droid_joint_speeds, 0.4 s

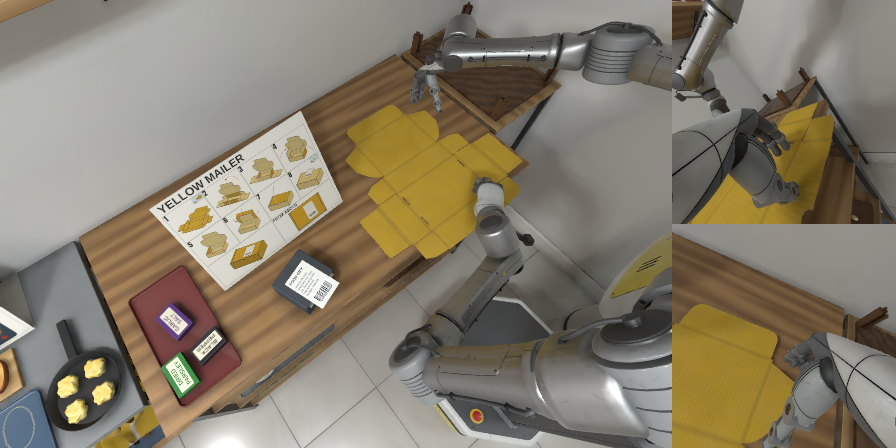R joints 61 29 -65 55 67 -63 50, 767 -182 77, -39 22 -89, 89 -13 -43, 104, tips 9 -10 133, 25 112 135, 7 112 136, -11 114 131. L joints 18 25 -77 109 -20 -44 53, 416 -91 34, 23 -26 -94, -62 70 -35, 48, tips 13 -19 134, 25 -83 135, 6 -83 135, -11 -83 131. Torso joints 838. Base. Camera 258 496 916, 37 -22 -90, -59 -80 -5

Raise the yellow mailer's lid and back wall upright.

[-0.03, -0.12, -0.01, -0.22, 0.00, 0.11, -0.11, 0.00, 0.000, 0.000, 0.000, 0.000, 0.000, 0.000, 0.000, 0.000, 0.000, 0.000, 0.000, 0.000, -0.24, -0.04, 0.15, -0.19, -0.44, 0.40, 0.16, 0.54, 0.000, 0.000, 0.000, 0.000, 0.000, 0.000, 0.000, 0.000, 0.000, 0.000, 0.000, 0.000, -0.004, 0.000, 0.000, 0.000]
